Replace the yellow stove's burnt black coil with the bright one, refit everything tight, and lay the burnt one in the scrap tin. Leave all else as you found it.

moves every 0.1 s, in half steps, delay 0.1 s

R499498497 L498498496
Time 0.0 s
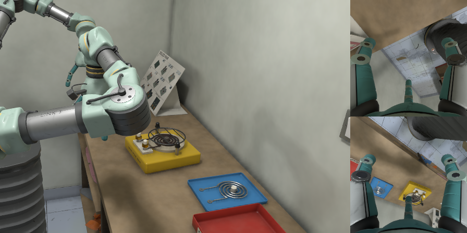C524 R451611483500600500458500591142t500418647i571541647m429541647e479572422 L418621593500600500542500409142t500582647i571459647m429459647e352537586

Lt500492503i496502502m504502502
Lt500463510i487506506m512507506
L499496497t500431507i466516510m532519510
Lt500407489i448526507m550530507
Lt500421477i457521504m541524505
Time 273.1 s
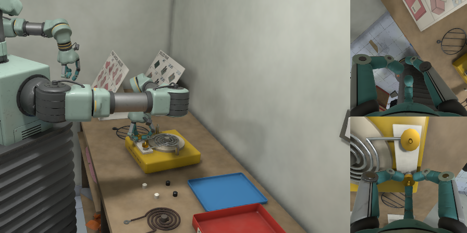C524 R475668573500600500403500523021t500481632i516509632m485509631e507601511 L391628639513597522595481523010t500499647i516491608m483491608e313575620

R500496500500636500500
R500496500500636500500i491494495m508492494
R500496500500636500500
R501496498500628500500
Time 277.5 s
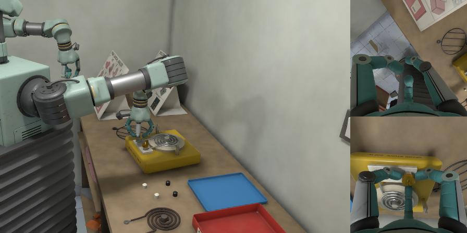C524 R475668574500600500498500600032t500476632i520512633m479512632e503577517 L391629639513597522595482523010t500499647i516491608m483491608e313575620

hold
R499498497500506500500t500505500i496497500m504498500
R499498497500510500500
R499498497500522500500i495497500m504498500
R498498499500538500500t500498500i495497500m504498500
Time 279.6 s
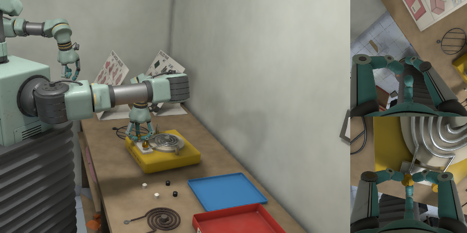C524 R475668573500600500503500400020t500480631i514509632m486510632e506590513 L391628639513597522595482523010t500499647i516491608m483491608e313575620

R499496502500636500500
R499496502501636498500
R501496503501636498500
R501496503501636498500
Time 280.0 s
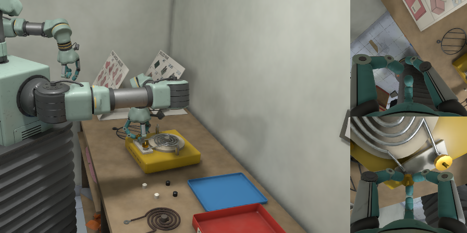C524 R475668573500600499426500433020t500480631i514509632m486510632e507596512 L391629639513597522595482523010t500499647i516491608m483491608e313575620

R501496503502636501500
R502496501502636501500
R502496501500636500500
R502496501500636500500
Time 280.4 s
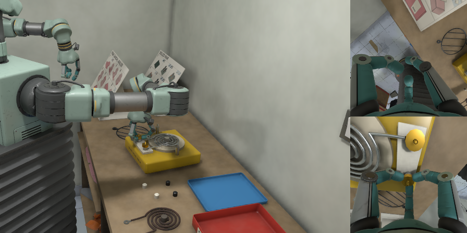C524 R475668573500600500401500512020t500480631i514509632m486510632e507601511 L391629639513597522595482523010t500499647i516491608m483491608e313575620

R502496501500636500500e496524502
R503496499501636498500
R503496499500636500500
R501496498500628500500
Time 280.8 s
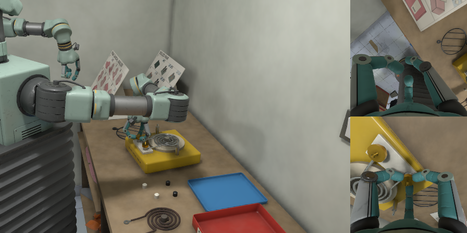C524 R475668574500600500445500583020t500480631i514509632m486510632e507606511 L391628639513597522595482524010t500499647i516491608m483491608e313575620

R502496497500588500500
R502496497500542500500
hold
hold
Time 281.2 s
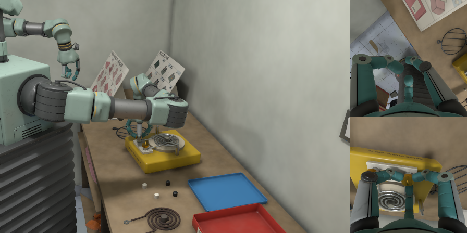C524 R475668574500600500491500600020t500480631i514509632m486510632e506609510 L391629639513597522595482523010t500499647i516491608m483491608e313575620

R500496496501496498500t500505497i493495495m506494496
R500494496501484498500t500502499i497498499m502498499
R500494496500444500500t500499500i501500500m499500500
R500494496500400500500t500498500i502501500m498501500
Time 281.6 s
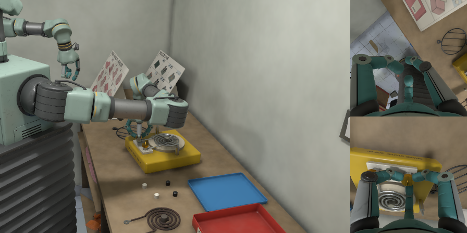C524 R475668574500600500486500599021t500480632i514509632m485510632e506608510 L391629639513597522595482523010t500499647i516491608m483491608e313575620

R502496497500370500500t500496499i503501499m498502499
R499496497500360500500t500496500i503500499m498502499
R499498497500360500500t500498500
R498498499500362500500
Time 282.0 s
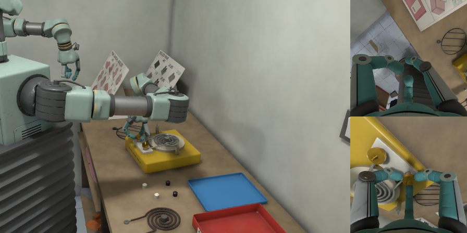C524 R475668573500600500420500559028t500476631i518511632m483512632e507602511 L391629639513597522595482523010t500499647i516491608m483491608e313575620

R498498499500362500500m499500500
R498496499500362500500
R499496497500360500500i501501500m498500500
R499498497500360500500t500500501i502501501m498500501
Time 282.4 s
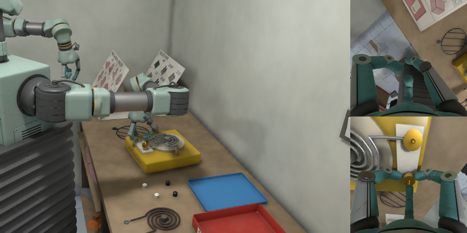C524 R475668574500600500401500487029t500476631i519511632m482513632e507598512 L391629639513597522595482523010t500499647i516491608m483491608e313575620

R499498497500360500500
R498496499500362500500
R499496497500362500500m499500500e494466510
R499496497500362500500 Le502502501
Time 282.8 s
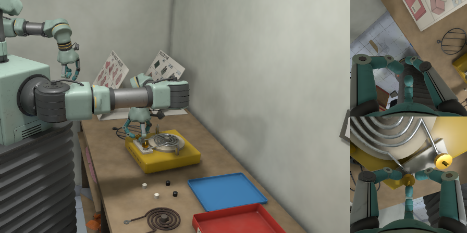C524 R475668573500600500457500410031t500476632i520512633m480513633e507592513 L391629639513597522595482523010t500499647i516491608m483491608e313575620

R499498497500362500500e496472507
R500494500500360500500
R499502497500360500500
R498498499500362500500
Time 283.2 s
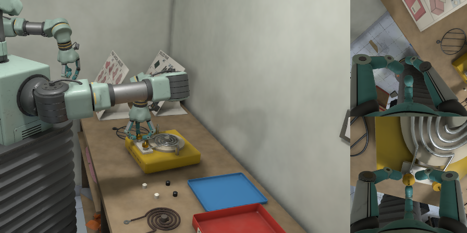C524 R475668573500600500543500410031t500476632i520512633m480513632e506587514 L391629639513597522595482523010t500499647i516491608m483491608e313575620

R498496499500362500500
R499496497500362500500
R499498497500360500500
R499498497500360500500
